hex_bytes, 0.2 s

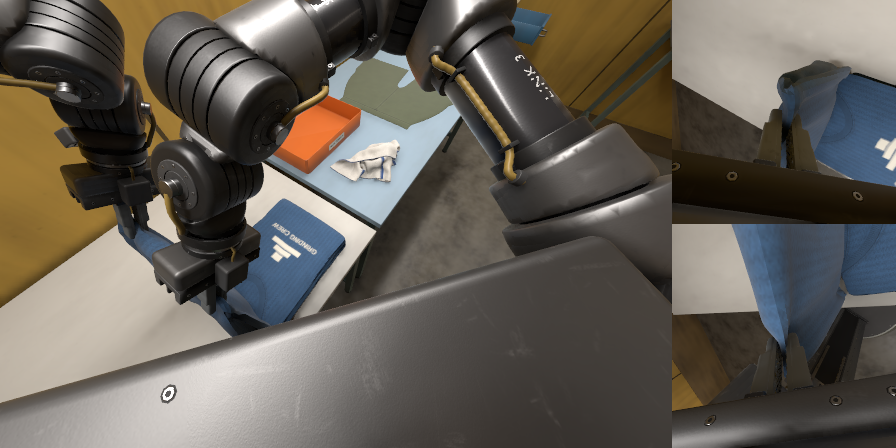R -181 347 67, -29 87 -41, 50 50 71, 7. L -353 347 190, -29 87 -41, 50 50 70, 7. Base. Head -15 60. Camera 1491, 0 87 50, 100 0 0

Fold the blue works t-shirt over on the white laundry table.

7FB93D7D97D9802802F5280393A7D57D480B7FBF5F800800800800800
